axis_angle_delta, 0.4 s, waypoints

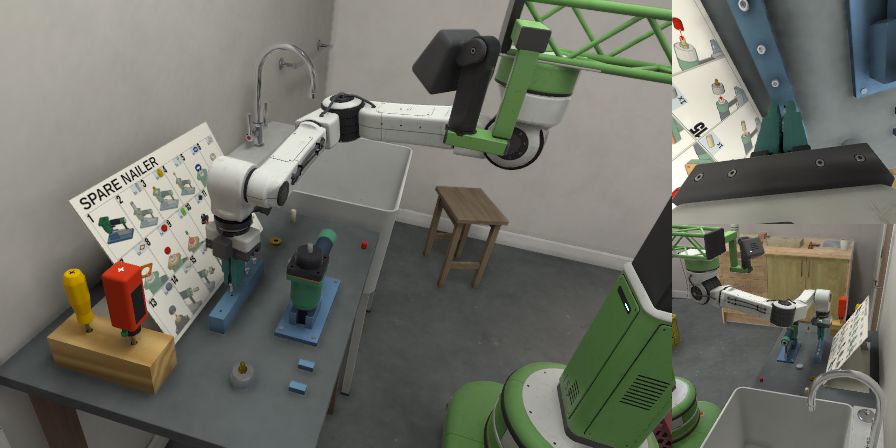R 805 280 81, 1 0 -100, -99 10 -1, 8. Base. Camera 465 900 657, 19 -83 -52, -95 -29 11

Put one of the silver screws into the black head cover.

position: 0.0 0.0 10.0; rotation: 0.76 0.65 -0.01 0.1; gripper: 0.0
base: 0.0 0.0 0.0
